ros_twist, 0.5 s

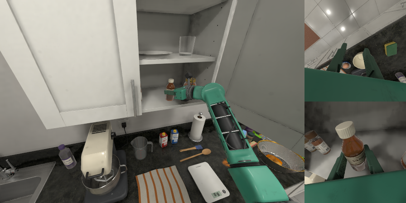R 837 -269 579, 88 40 -25, 42 -91 0, 46. L 330 280 213, 0 0 -100, 74 68 0, 46. Base. Head -15 28. Camera 288 -24 826, 85 -23 -47, -26 -97 0

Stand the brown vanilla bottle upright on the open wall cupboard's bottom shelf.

right_twist: {linear: {x: 0.000, y: 0.000, z: 0.000}, angular: {x: 0.00, y: 0.00, z: 0.00}}
right_gripper: {position: 0.073}
left_twist: {linear: {x: 0.000, y: 0.000, z: 0.000}, angular: {x: 0.00, y: 0.00, z: 0.00}}
left_gripper: {position: 0.046}
cmd_vel: {linear: {x: 0.000, y: 0.000}, angular: {z: 0.000}}
head: {pan: 0.00, tilt: 0.00}
